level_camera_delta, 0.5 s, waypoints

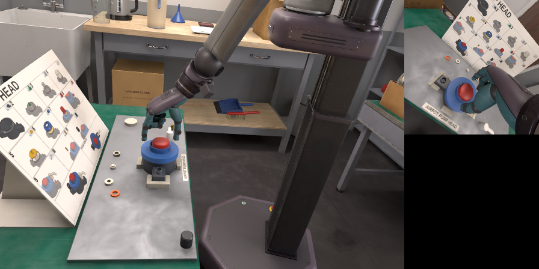R -65 402 683, 0 100 0, -97 0 -25, 47, tips 15 5 125, 14 91 127, 6 44 74, -10 40 66, -22 39 60. Camera 512, 6 49 87, 99 -12 0

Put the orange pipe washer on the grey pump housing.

R500500500500500500524t500483498i501514497m500500500r500500500l500500500
